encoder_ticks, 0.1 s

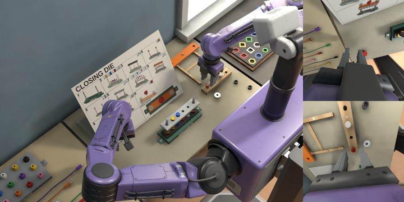R joints 110 50 49 115 -69 -72 -10, 439 -213 75, 0 0 -100, -100 0 0, 36. L joints 127 59 39 120 -61 -78 44, 429 263 132, 0 0 -100, -50 -87 0, 26. Torso joints 699. Base. Camera -234 704 1496, 43 -39 -81, -69 -72 -2
3294,2616,2602,3357,1262,1227,1938,36,3489,2722,2495,3418,1356,1164,2545,26,699,0,0,2048

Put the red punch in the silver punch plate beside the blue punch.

3245,2602,2602,3334,1216,1263,1938,36,3487,2721,2495,3418,1354,1166,2545,26,700,0,0,2048
